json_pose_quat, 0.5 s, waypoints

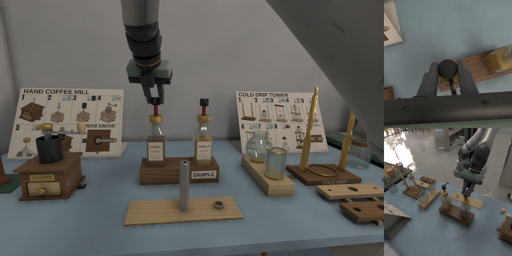R 589 282 264, 56 -11 -82, -20 -98 -1, 27. Base. Camera -52 257 337, 96 -13 -25, -13 -99 3
{"arm": {"position": [0.589, 0.282, 0.264], "rotation": [0.026, 0.949, -0.096, 0.299], "gripper": 0.027}, "base": [0.000, 0.000, 0.000]}

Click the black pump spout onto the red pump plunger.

{"arm": {"position": [0.588, 0.283, 0.250], "gripper": 0.000}}
